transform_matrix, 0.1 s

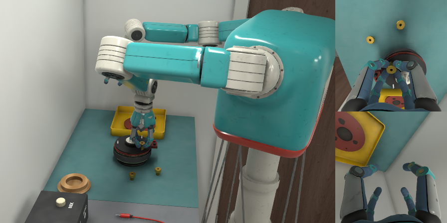R 646 -120 213, 40 11 -91, 89 18 42, 70, tips 0 -41 123, 42 0 123, 0 42 123, -41 0 123. L 397 66 91, -1 -1 -100, 34 94 -1, 17, tips 0 15 123, 15 0 123, 0 -15 123, -16 0 123. Base. Camera -169 1128 801, 37 -82 -44, -90 -44 7
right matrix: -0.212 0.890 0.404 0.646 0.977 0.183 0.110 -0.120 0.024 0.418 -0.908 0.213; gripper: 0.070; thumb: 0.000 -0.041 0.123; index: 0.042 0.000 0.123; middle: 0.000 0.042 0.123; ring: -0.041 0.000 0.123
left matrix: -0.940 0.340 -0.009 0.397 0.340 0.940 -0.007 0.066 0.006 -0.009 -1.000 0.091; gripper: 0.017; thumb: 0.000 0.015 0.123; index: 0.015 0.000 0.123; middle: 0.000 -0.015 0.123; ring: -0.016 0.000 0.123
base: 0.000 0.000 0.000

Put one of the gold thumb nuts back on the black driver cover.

right thumb: 0.000 -0.042 0.123; index: 0.042 0.000 0.124
left matrix: -0.792 0.610 -0.001 0.397 0.610 0.792 -0.003 0.065 -0.001 -0.004 -1.000 0.088; gripper: 0.001; thumb: 0.000 0.007 0.119; index: 0.005 0.001 0.118; middle: -0.002 -0.003 0.117; ring: -0.004 0.001 0.117
